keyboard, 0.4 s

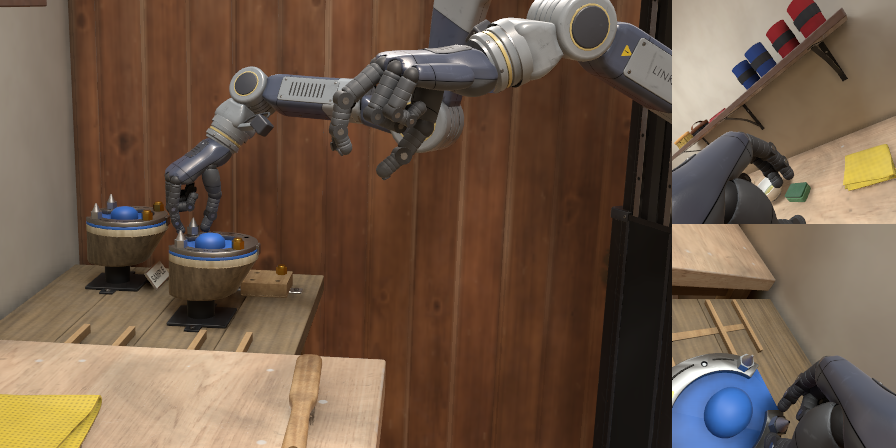R -224 357 1490, 0 100 1, -90 0 -43, 13, tips 15 27 124, 15 67 126, 7 43 74, -10 40 66, -21 39 60. L 31 141 898, -48 87 -13, 82 50 29, 36, tips 15 -21 125, 24 -72 125, 6 -72 125, -10 -40 66, -21 -39 59. Base. Camera 501, 0 23 97, 100 -2 0

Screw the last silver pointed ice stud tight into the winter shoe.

R> q45 x1 L> a1 x1
